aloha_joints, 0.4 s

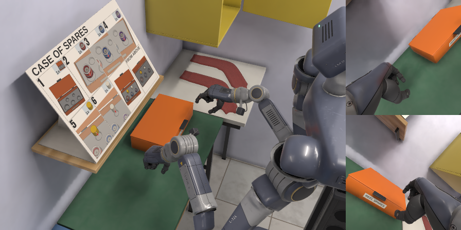R joints 76 -25 -47 131 25 -57 -44, 445 -242 157, 53 -1 -85, 85 -1 53, 34, tips 15 13 124, 15 81 126, 6 44 74, -10 40 66, -21 39 59. L joints 39 44 -72 106 26 -82 31, 500 99 118, 0 -1 -100, -97 26 0, 12, tips 15 -28 124, 15 -66 125, 7 -44 74, -10 -40 66, -21 -39 59. Torso joints 591. Base. Camera 152 847 1132, 27 -69 -68, -93 -38 1
[0.689, 0.767, -1.252, 1.845, 0.461, -1.431, 0.543, 0.12, 0.015, -0.028, 0.124, 0.015, -0.066, 0.125, 0.007, -0.044, 0.074, -0.010, -0.040, 0.066, -0.021, -0.039, 0.059, 1.325, -0.441, -0.814, 2.281, 0.433, -0.998, -0.772, 0.36, 0.015, 0.013, 0.124, 0.015, 0.081, 0.126, 0.006, 0.044, 0.074, -0.010, 0.040, 0.066, -0.021, 0.039, 0.059, 0.591, 0.000, 0.000, 0.000]

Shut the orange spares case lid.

[0.689, 0.766, -1.253, 1.844, 0.460, -1.430, 0.542, 0.12, 0.015, -0.028, 0.125, 0.015, -0.066, 0.125, 0.007, -0.044, 0.074, -0.010, -0.040, 0.066, -0.021, -0.039, 0.059, 1.324, -0.484, -0.768, 2.338, 0.463, -1.049, -0.816, 0.37, 0.015, 0.012, 0.124, 0.015, 0.082, 0.126, 0.006, 0.044, 0.074, -0.010, 0.040, 0.065, -0.021, 0.039, 0.059, 0.592, 0.000, 0.000, 0.000]
